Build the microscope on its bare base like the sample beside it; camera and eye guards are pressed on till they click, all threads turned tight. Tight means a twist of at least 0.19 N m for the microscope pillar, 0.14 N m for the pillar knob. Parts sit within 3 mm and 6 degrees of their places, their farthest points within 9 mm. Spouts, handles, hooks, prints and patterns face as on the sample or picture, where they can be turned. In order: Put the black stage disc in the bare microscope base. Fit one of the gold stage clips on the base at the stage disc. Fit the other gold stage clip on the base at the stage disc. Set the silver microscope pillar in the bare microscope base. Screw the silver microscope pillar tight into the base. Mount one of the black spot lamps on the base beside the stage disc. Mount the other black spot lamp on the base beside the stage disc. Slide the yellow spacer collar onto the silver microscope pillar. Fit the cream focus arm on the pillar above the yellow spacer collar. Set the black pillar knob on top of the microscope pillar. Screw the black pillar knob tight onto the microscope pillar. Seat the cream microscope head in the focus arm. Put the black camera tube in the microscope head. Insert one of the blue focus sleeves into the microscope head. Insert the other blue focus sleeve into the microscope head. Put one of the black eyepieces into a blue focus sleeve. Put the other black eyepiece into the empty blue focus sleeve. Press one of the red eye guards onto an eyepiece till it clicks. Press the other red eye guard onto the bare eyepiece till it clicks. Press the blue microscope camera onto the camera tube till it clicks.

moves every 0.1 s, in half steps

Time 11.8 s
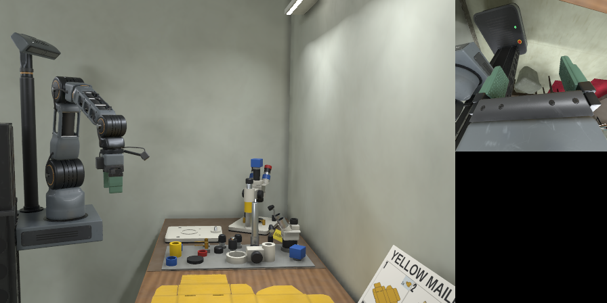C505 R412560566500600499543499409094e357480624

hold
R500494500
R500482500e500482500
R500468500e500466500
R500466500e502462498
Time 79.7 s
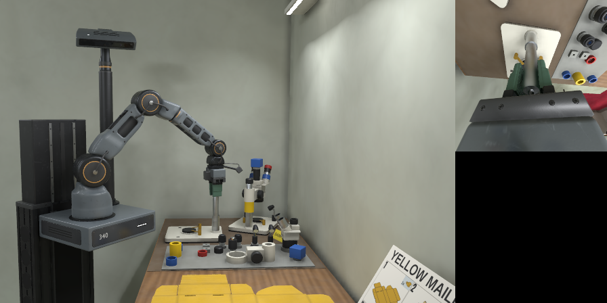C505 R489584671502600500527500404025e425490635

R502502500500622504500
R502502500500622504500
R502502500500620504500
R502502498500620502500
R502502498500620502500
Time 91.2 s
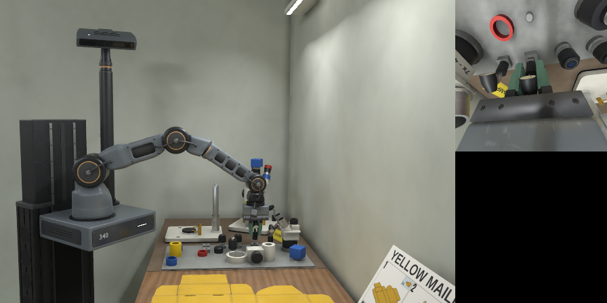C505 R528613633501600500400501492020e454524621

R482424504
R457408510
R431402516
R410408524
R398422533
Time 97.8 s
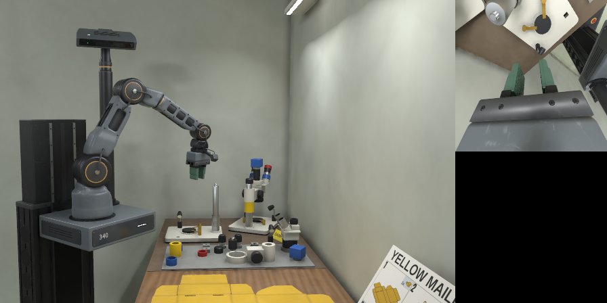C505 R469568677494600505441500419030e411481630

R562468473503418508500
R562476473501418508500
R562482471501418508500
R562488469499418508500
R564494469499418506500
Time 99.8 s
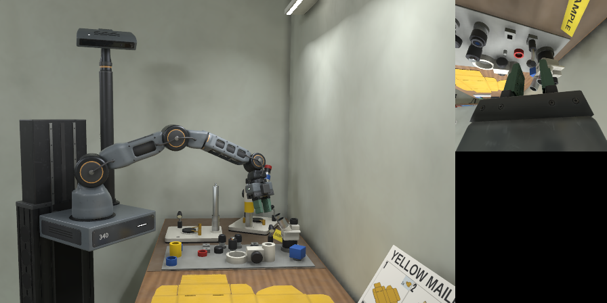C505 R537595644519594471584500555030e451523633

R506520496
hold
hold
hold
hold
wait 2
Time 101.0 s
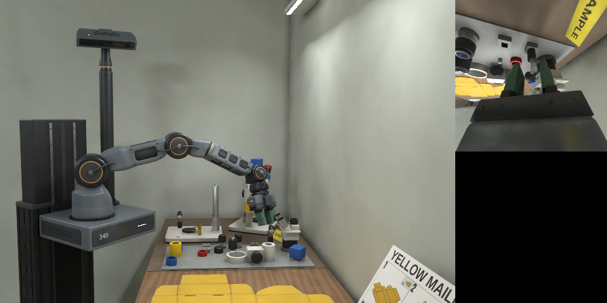C505 R539606640520594472583500556030e454530631

R511552483
R511548485500498498500
R509542487
R505528492
R504514496
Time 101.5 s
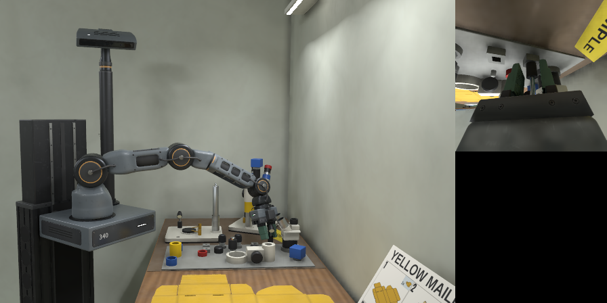C505 R542619636520594472582499557030e456540630

hold
hold
R500500500500500500470
hold
hold
hold
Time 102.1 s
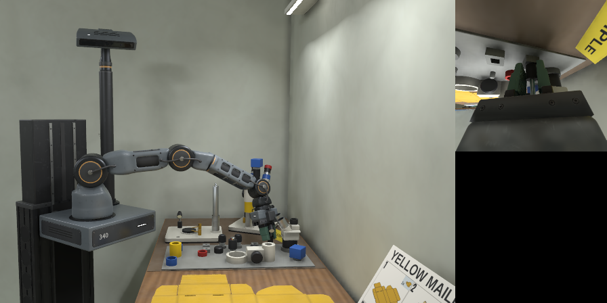C505 R542620636521594472582499557020e456540630

hold
hold
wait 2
R500482500
R498464500500502500500
R492458501500506500500
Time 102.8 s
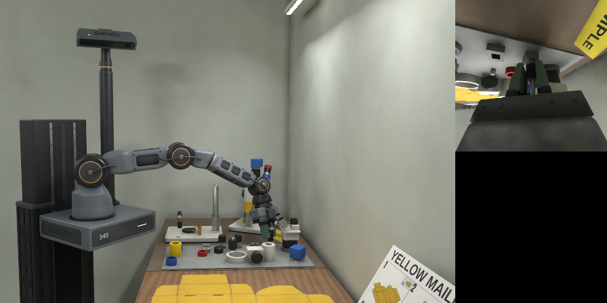C505 R542618636521594472582499557019e456538630

R484466501500514500500
R470468503500530500500
R452466504500546500500
R434464506500562502500
R424464506500574502500
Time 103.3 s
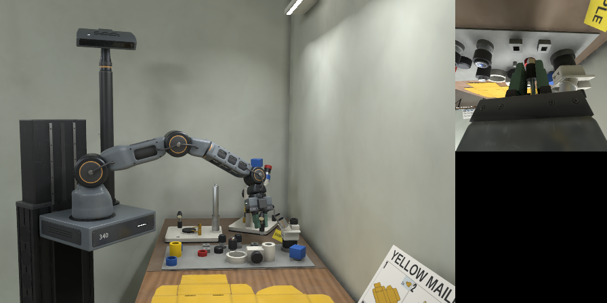C505 R534608637513594468594498533019e453526631

R418466509500580502500
R416468509500582500500
R417472511500582502500
R417476511500580502500
R417480513500580502500
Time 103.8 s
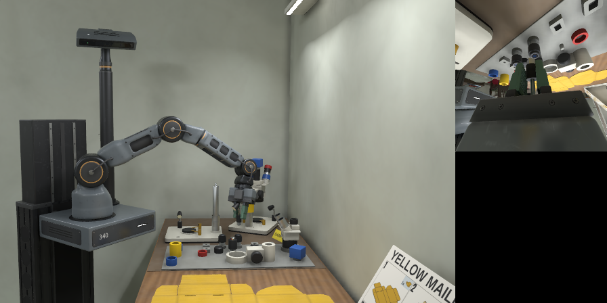C505 R511600640486594469590499456019e447513632

R417482513500580502500
R419484513500582502500
R421486513500582500500
R421490515500580500500
R421494515502580502500
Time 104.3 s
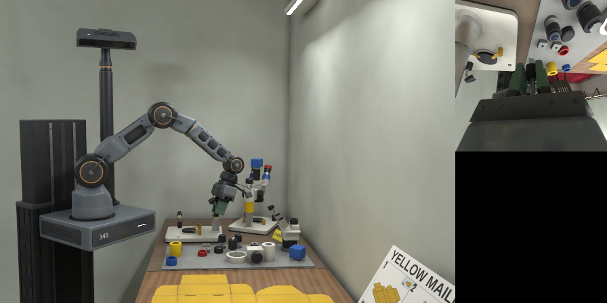C505 R490596643470594486538499407019e439500629

R423498515502582502500
R423502515502582500500
R423506515500580500500
R425512514500580500500
R425522514500580502500
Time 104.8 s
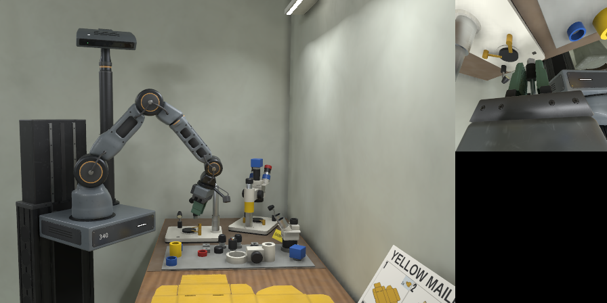C505 R469598647469594512465500406019e428489624

R427532512502578502500
R435546512502572500500
R445560509500562500500
R462562505500540500500
R482554502500520500500
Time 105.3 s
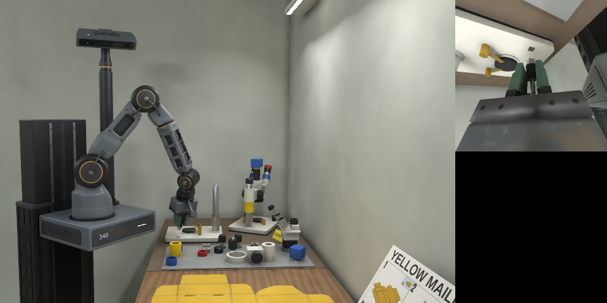C505 R454611650481594528419501441019e427488624

R494536501
R500520500500502500500
R500508500
hold
hold
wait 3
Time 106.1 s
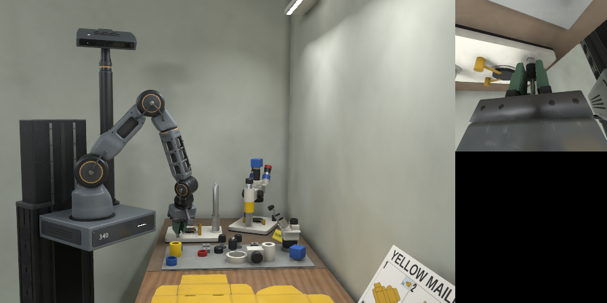C505 R453616650481594528417501444019e430491625

hold
R500500502
R500502502
R500506502
R500508500
hold
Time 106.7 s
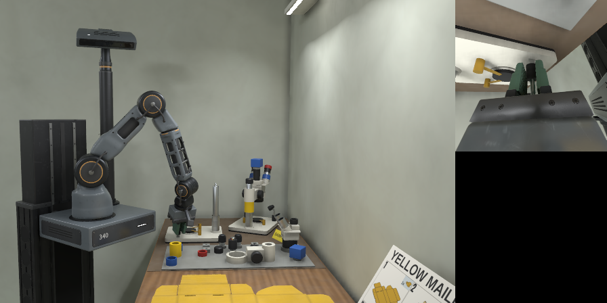C505 R453617650481594528417501444019e431492626

R500502500
hold
hold
R500506500
R500512500
R500514500
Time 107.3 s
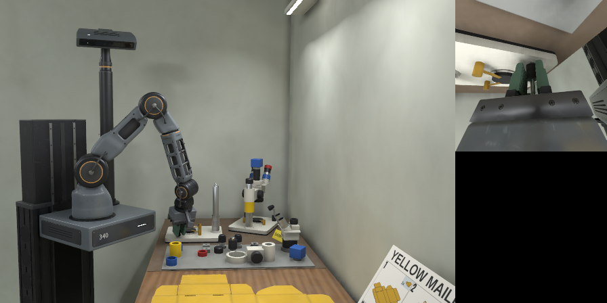C505 R453619650481594528417501444019e432493626

R500510500
hold
hold
R500500500500500500511
hold
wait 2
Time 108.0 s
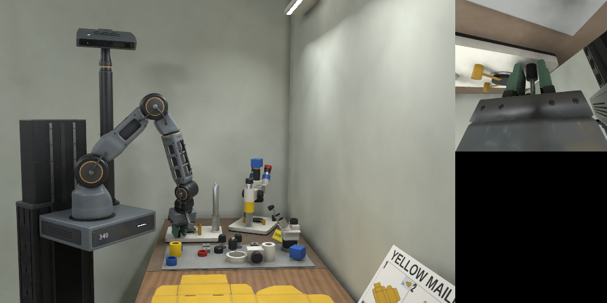C505 R453620650481594528417500444026e433494627

hold
hold
hold
hold
hold
hold
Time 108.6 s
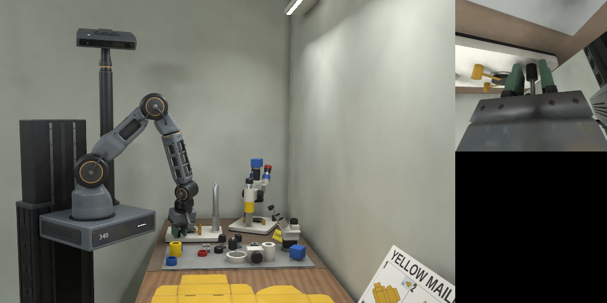C505 R453620650481594528417501444030e433494627

hold
hold
R503482494
R507462487
R509450483
R511446483
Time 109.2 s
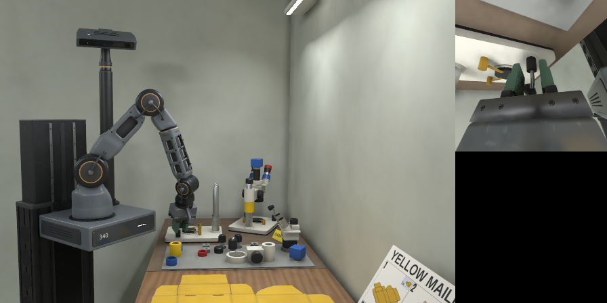C505 R454613648481594529417501444030e429490624

R513444483
R512442481
R512442479
R512444475502502500500
R510452449504510504500
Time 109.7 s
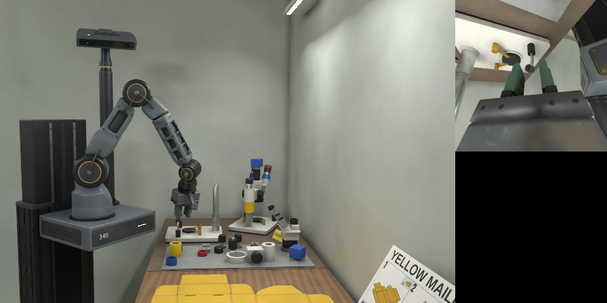C505 R458598643482594529417501444030e419482618

R505466419509520507524
R503486393515528509500
R500504380519532508500
R497518374521536508500
R495530374521538508500
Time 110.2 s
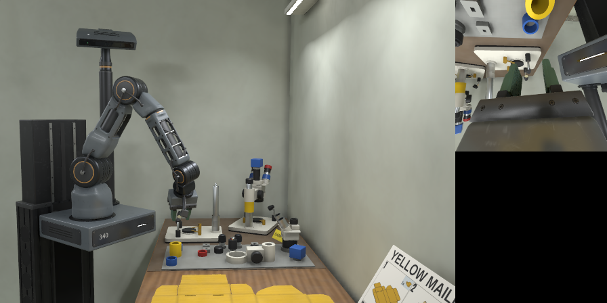C505 R458595615485587546406501467044e418482602

R495540388521536506500
R496548410518532502500
R496550448512522501500
R496548480506512501500
R498534502502506502500
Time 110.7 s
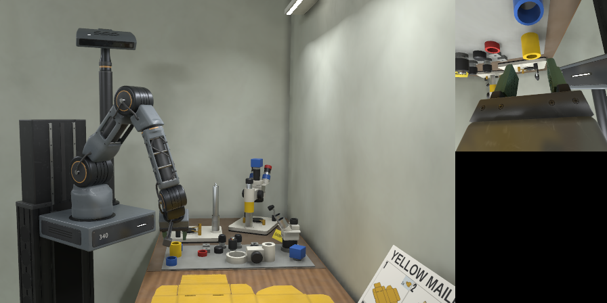C505 R457605596495580560401501490054e426491585

R501518506
hold
hold
hold
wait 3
R499514510
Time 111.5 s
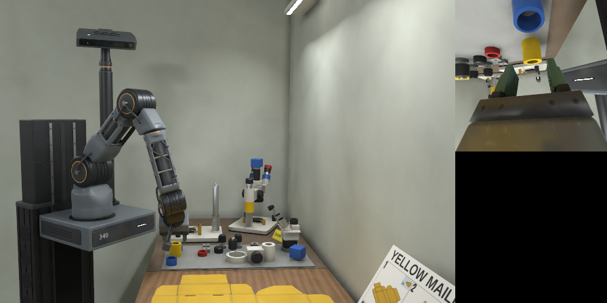C505 R457609597495579561400500492054e427493584

R496528522
R497538530
R497540530
R496536528
R498530524
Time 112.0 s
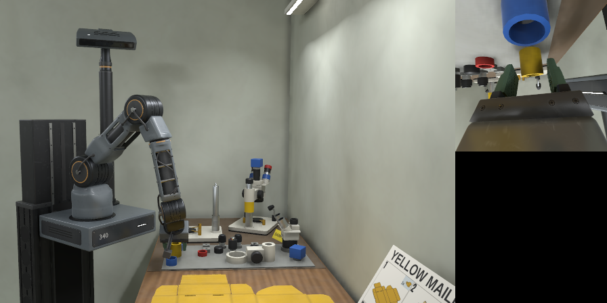C505 R456618604495579561400500492054e434498585

R499520516
R499512508
hold
hold
R500500500500500498460
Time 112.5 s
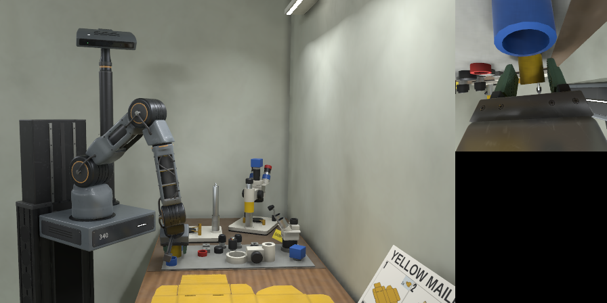C505 R456621606495579561400500492054e436500585

R500500500500500498460
R500500500500500500460
hold
R500500500500500500460
R500500500500500500490
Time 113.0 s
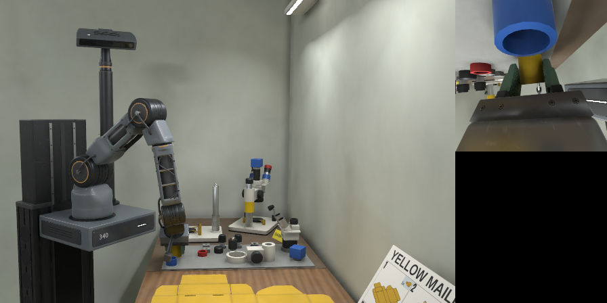C505 R456621606495579561400501492040e436500585

R500500500500500500490
R500500500500500500490
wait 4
R500480500
R502454504
R507426517500498500500
R517408535500496500500
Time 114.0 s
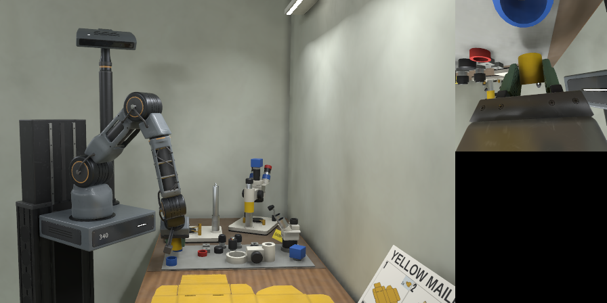C505 R456615607496579561400501492040e431493589

R527398554500494500500
R536396569500492500500
R543402581502490500500
R546410588502490500500
R548416594502490500500
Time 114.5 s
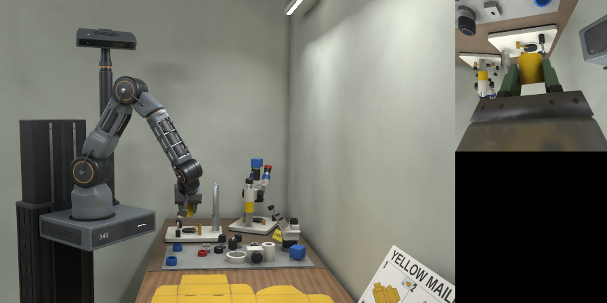C505 R465589624492580560401501485040e417481604

R548420596502490500500
R550424598502488500500
R553428602502488500500
R555434604502490500500
R555442604502490500500
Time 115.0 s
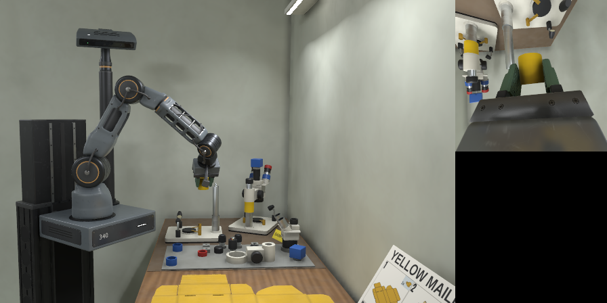C505 R478568650486580559403501475040e416480614

R550456594500490500500
R545474583500490500500
R531502558502494500500
R519522531
R509524511
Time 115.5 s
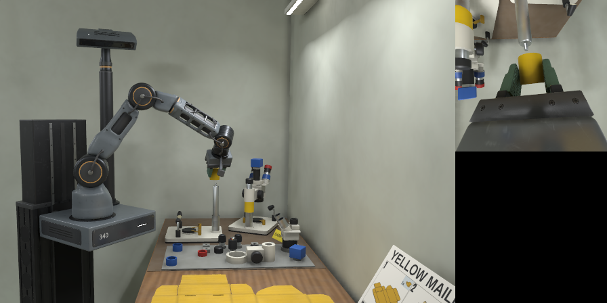C505 R488562670481579558405501468040e424486622

R504518504
R500510500
hold
hold
hold
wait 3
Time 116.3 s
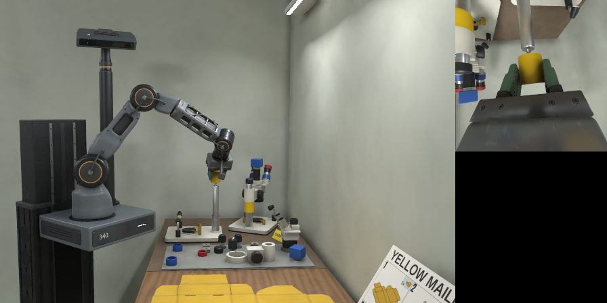C505 R489565671481579558405501468040e425486622

R502508500
R502516498
R502522498
R500520498
R500512500
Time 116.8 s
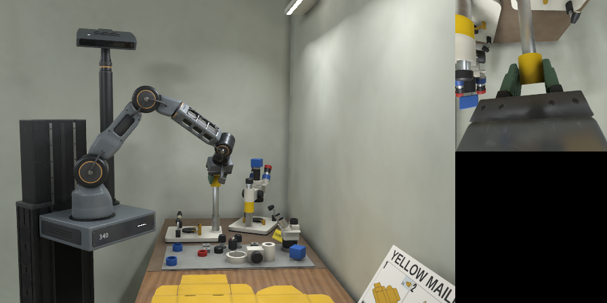C505 R489569671481579558405501468040e427488622

R500504500
hold
hold
R500518500
R500538500
R500554500
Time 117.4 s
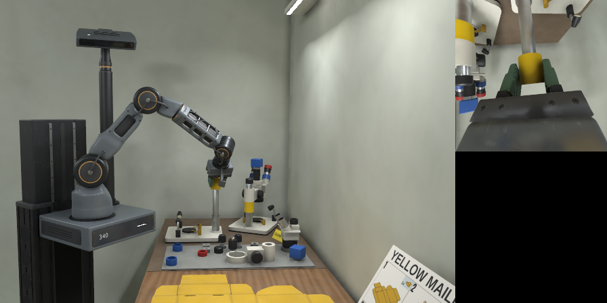C505 R489573671481579558405501468040e429489623

R500558500
R500558500
R500558500
R500560500
R500560500
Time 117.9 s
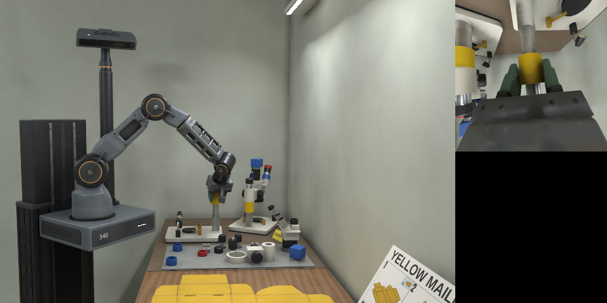C505 R489589671481579558405501468040e435495625

R500554500
R500548498
R500534500
R500520500
hold
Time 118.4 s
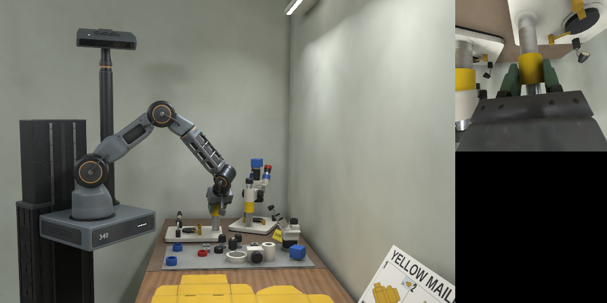C505 R489599671481579558405501468040e440501626

hold
R500502500500498500510
hold
R500502500500500500500
hold
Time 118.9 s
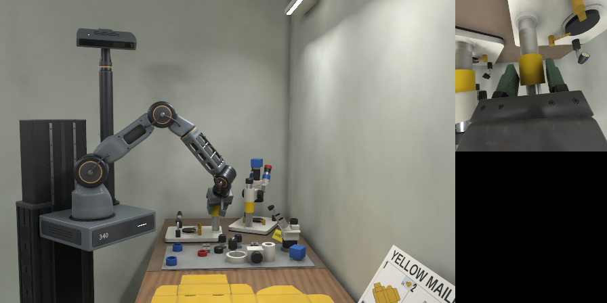C505 R489600671481579558405501467050e440501626

hold
hold
R503482488
R508466475
R511456467
R511452465
